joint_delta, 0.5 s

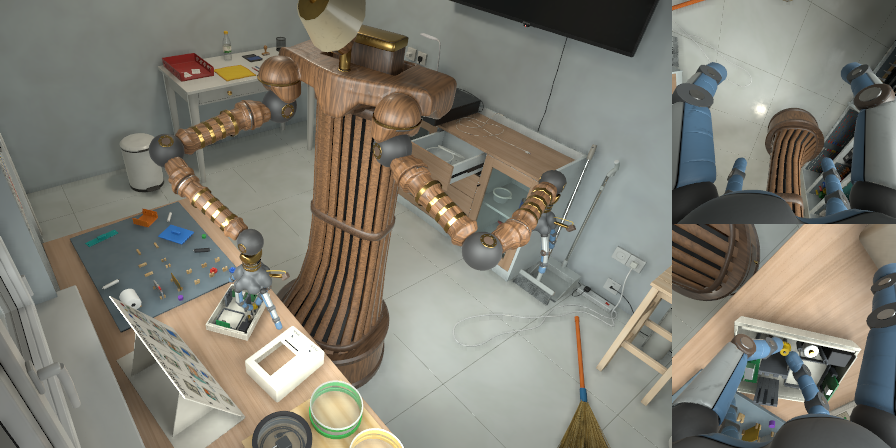R joints 19 86 -115 108 78 -68 104, 541 31 49, -1 -1 -100, 98 -20 0, 12, tips 0 -16 179, 139 0 163, 0 16 179, -137 0 165. L joints 62 76 87 115 -79 -99 53, -153 714 211, 0 0 -100, 66 75 0, 195, tips 0 110 179, 110 0 179, 0 -110 179, -110 0 179. Torso joints 348. Base. Camera 1322 837 1279, -66 -42 -62, -58 82 6

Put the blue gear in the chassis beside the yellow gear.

R498512500504510503501505t500498500i504500497m500503500r495500496 L500501498500498499499500 T498 B500500500
